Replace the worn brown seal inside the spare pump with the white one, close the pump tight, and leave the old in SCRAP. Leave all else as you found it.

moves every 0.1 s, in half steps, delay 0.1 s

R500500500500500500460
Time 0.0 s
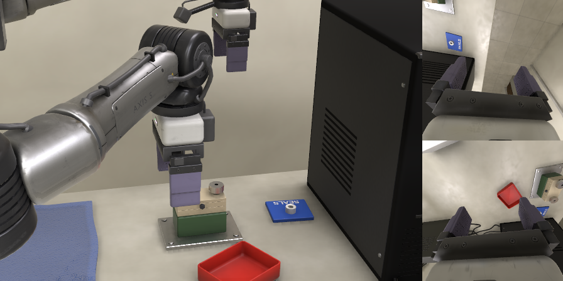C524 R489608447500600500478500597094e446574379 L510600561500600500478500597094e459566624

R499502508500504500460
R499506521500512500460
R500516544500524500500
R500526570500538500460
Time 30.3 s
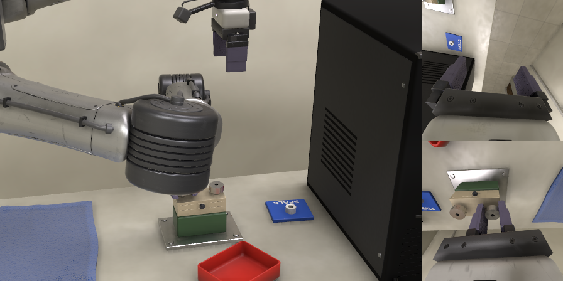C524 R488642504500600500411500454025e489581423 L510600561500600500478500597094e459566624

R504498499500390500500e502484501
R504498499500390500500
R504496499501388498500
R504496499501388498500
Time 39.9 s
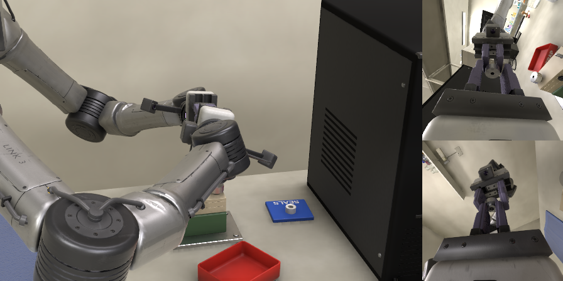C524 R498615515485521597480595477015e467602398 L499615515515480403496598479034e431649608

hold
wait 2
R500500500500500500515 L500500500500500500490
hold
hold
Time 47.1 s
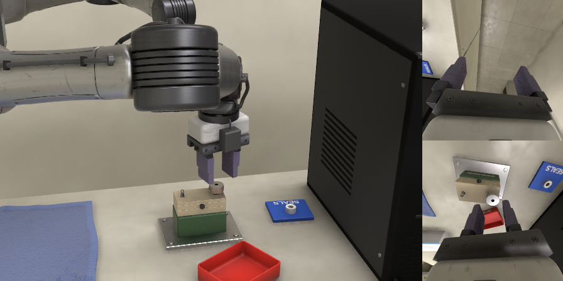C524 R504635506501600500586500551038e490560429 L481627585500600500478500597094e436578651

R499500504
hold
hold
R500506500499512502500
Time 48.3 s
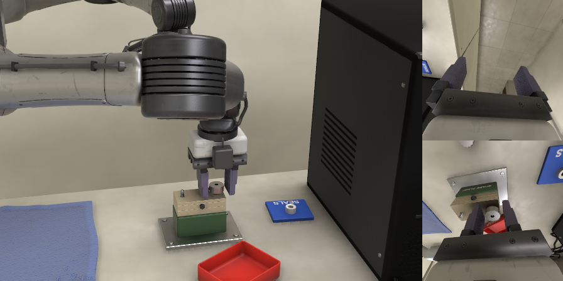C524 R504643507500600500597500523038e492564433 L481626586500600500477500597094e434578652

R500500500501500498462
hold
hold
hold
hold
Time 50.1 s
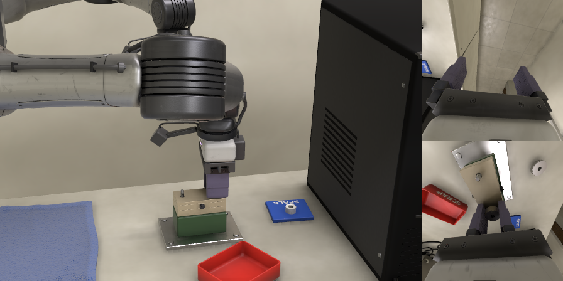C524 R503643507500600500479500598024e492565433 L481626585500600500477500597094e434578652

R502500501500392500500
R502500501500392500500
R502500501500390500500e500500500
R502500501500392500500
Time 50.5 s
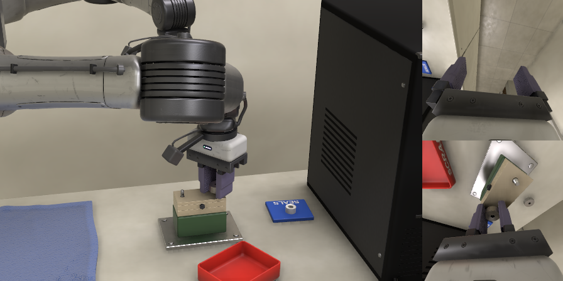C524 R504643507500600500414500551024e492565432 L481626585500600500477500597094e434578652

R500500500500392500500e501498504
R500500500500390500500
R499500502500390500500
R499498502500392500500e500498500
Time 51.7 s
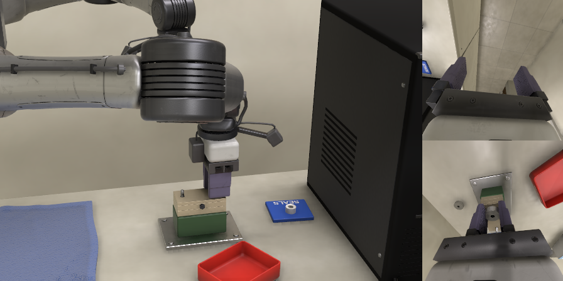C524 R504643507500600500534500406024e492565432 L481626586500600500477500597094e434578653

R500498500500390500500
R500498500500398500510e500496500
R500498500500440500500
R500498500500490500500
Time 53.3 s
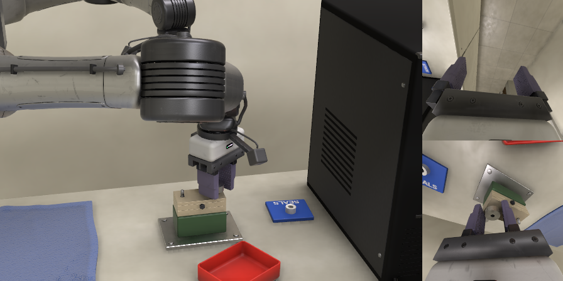C524 R504643507500600500429500429034e492565432 L481626586500600500477500597094e434578652

R500500500500610500500
R500498500500610500500e500498500
R500500500500612500500
R500500500500610500500e501496504
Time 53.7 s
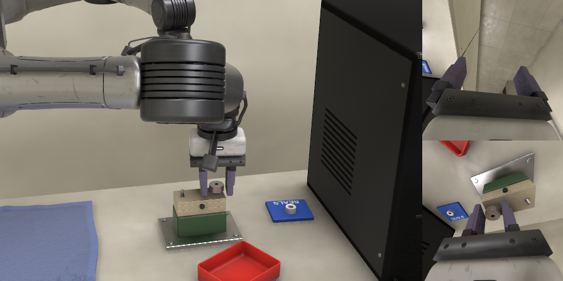C524 R504643507500600500400500504034e492565432 L481626586500600500477500597094e434578653

R500500500500610500500
R500500500500610500500
R500500500500610500500e500498500
R500500500500610500500
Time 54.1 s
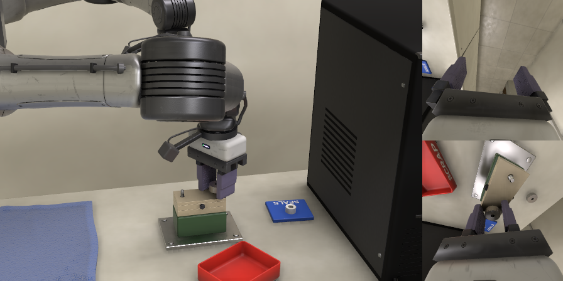C524 R504643507500600500436500576034e492565432 L481626586500600500477500597094e434578652

R500500500500610500500e500498500
R500500500500610500500
R500500500500610500500e499494502
R500500500500610500486
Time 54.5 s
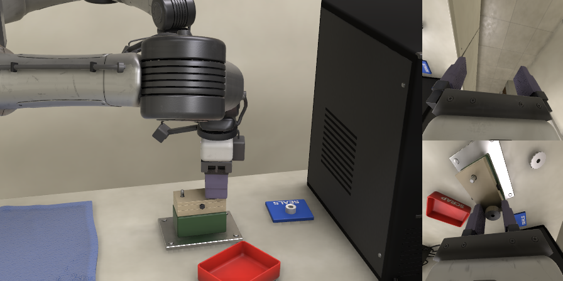C524 R504643507500600500513500599034e492565433 L481626586500600500477500597094e434578652

R500498500500612500500
R500500500500604500500
R500500500500564500500e500496500
R500500500500522500500
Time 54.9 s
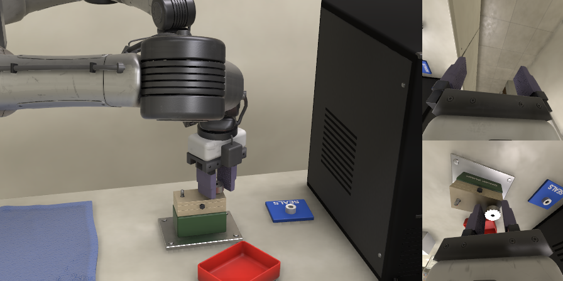C524 R504643507500600500581500559034e492565433 L481626586500600500477500597094e434578652

hold
R500500500500500500500
hold
R500500500500500500493
R500500500500500500504
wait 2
R500500500500454500500
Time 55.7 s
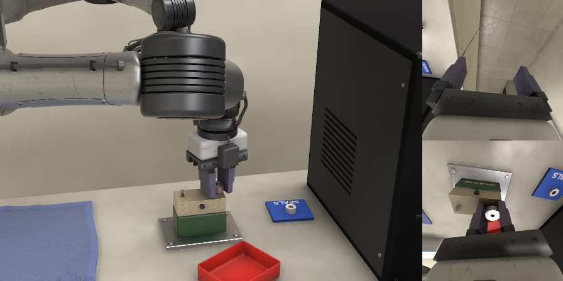C524 R504643507500600500586500551024e492564433 L481626586500600500477500597094e434578652

R500500500500408500500
R500500500500390500500e500498500
R500500500500388500500
R500500500500390500500
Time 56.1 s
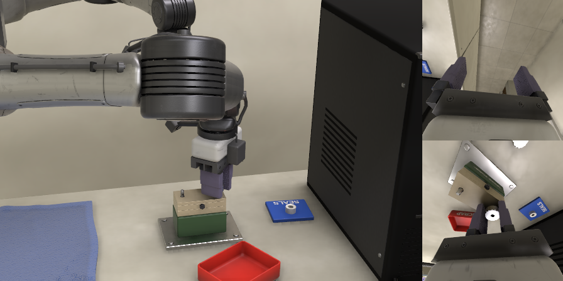C524 R504643507500600500538500592024e492564433 L481626586500600500477500597094e434578653

R500500500500388500500e500500500
R500500500500388500500
R500500500500388500500e500498500
R500500500500388500500
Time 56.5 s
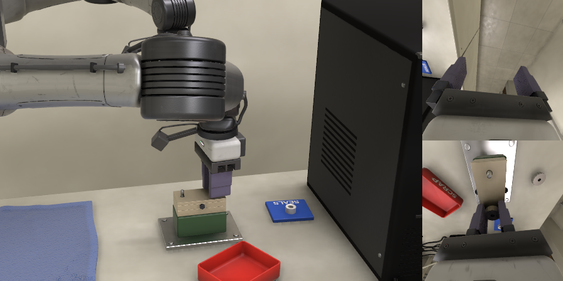C524 R504643507500600500457500590024e492565433 L481626586500600500477500597094e434578652

R500500500500388500500e500500500
R500500500500390500500
R500500500500390500500e500502500
R500500500500388500500
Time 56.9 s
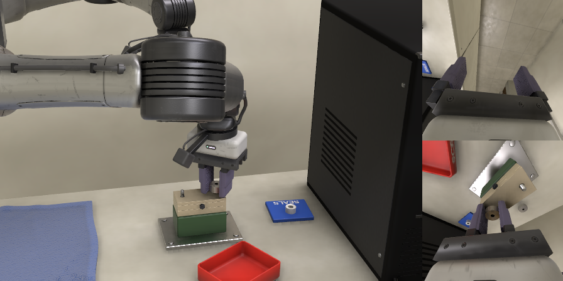C524 R504643507500600500404500529024e492565432 L481626586500600500477500597094e434578652

R500502500500388500500e500498500
R500502500500388500500
R500502500500388500500
R500502500500390500500e500500500
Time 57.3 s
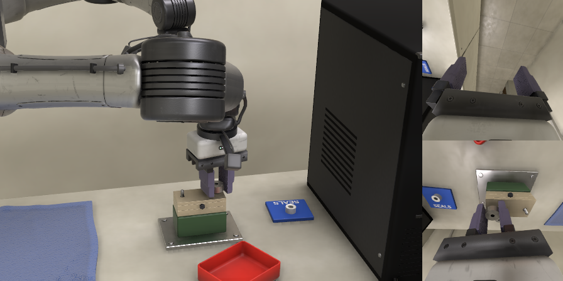C524 R504643507500600500414500448024e492565432 L481626586500600500477500597094e434578652

R500502500500390500500
R500502500500388500500
R500502500500388500500e501500504
R500502500500388500500
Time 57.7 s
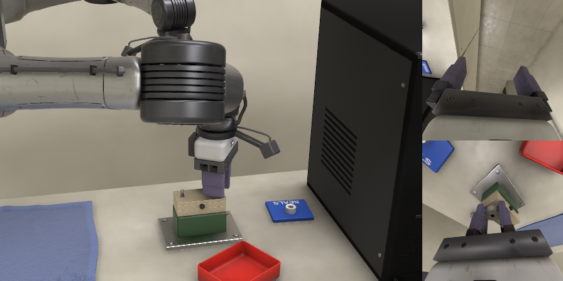C524 R504643507500600500481500402024e492565432 L481626585500600500477500597094e434578652

R500502500500388500500
R500502500500390500500e500498500
R500502500500390500500
R500502500500388500500
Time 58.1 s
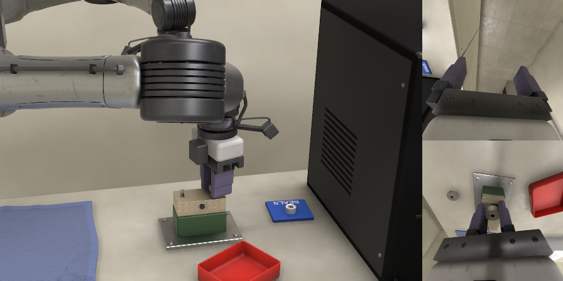C524 R504643507500600500559500420024e492565432 L481626586500600500477500597094e434578652

R500502500500396500510e500502500
R500502500500438500500
R500502500500490500500
R500502500500546500500
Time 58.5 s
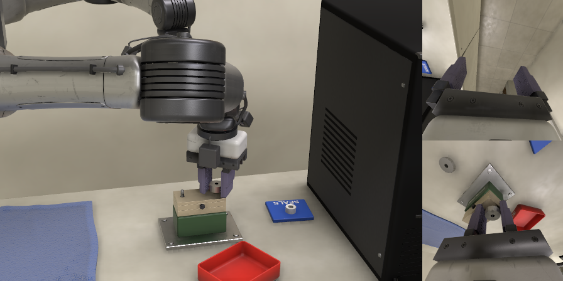C524 R504643507500600500594500465033e492565432 L481626586500600500477500597094e434578652

R502500501500590500500e500496500
R500500500500608500500
R500498500500610500500
R500500500500610500500e500500500
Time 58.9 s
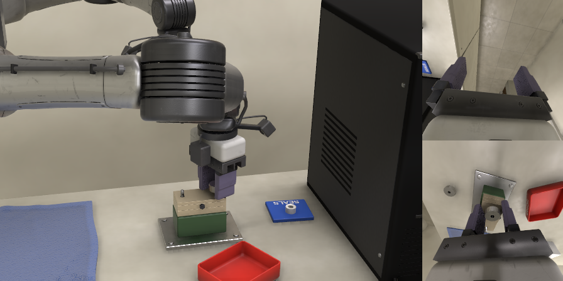C524 R504643507500600500554500416034e492565432 L481626586500600500477500597094e434578653

R500500500500612500500
R500500500500612500500
R500500500500610500500e501496504
R500500500500610500500
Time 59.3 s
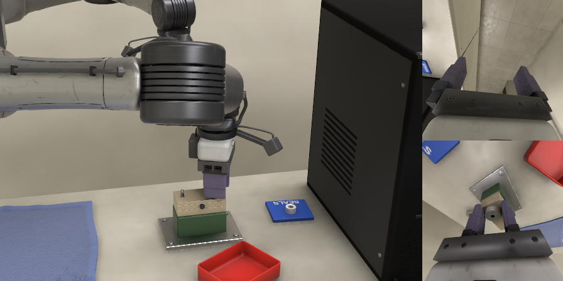C524 R504643507500600500474500403034e492566432 L481626586500600500477500597094e434578652

R500500500500610500500
R500500500499610502500e500498500
R500500500499612502500
R500500500500610500500
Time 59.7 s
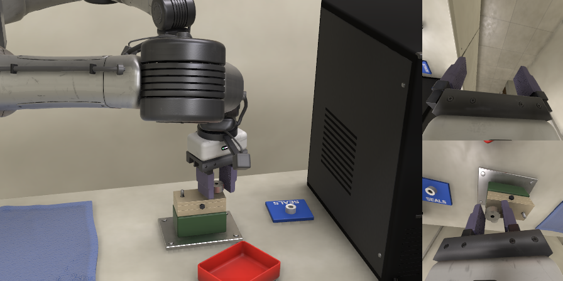C524 R504643507500600500411500454034e492565432 L481626586500600500477500597094e434578652

R500500500500610500500e500500500
R500500500500610500500
R500500500500610500500e501498504
R500500500500610500500
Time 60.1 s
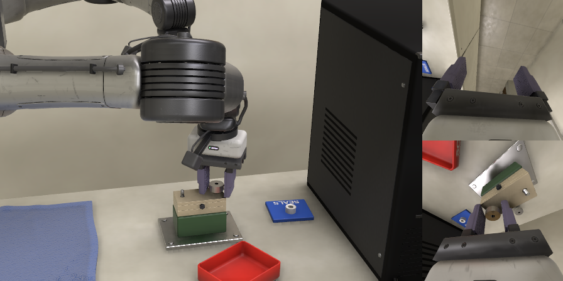C524 R504643507500600500406500534034e492565432 L481626586500600500477500597094e434578652

R500500500500610500500e501498504
R500500500500610500500
R500500500500612500500e499494502
R500500500500612500500
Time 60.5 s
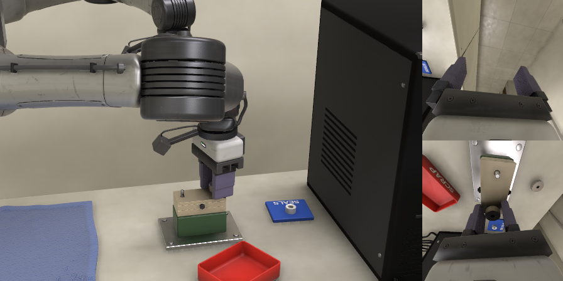C524 R504643507500600500462500592034e492565432 L481626586500600500477500597094e434578652

R500498500500610500500
R500500500500610500500e500498500
R500500500500610500486
R500500500500610500500
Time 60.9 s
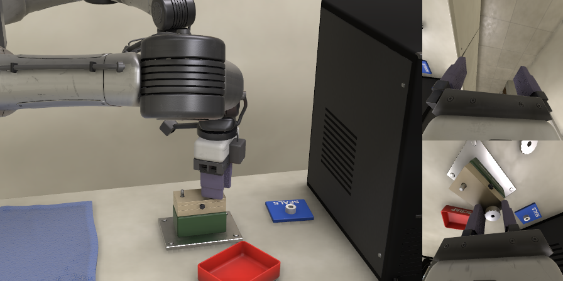C524 R504643507500600500543500590034e492564433 L481626586500600500477500597094e434578652

R500500500500602500500e500498500
R500500500500564500500
R500500500500524500500
R500500500
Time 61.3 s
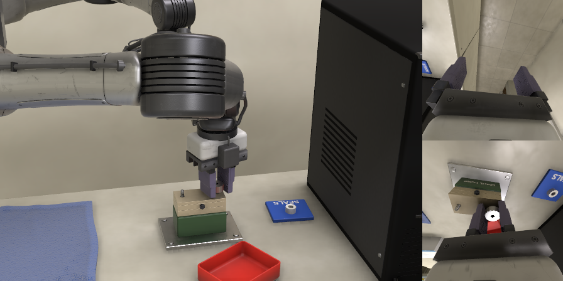C524 R504643507500600500586500551024e492564433 L481626586500600500477500597094e434578652

R500500500500500500494
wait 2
R500500500500452500500
R500500500500406500500e500500500
R500500500500390500500
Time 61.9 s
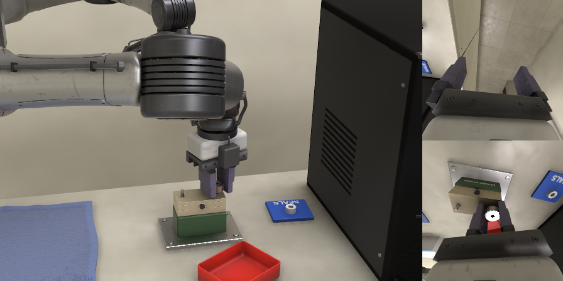C524 R504643507500600500578500562024e492564433 L481626586500600500477500597094e434578652

R500500500500390500500
R500500500500390500500e500498500
R500500500500388500500
R500500500500388500500
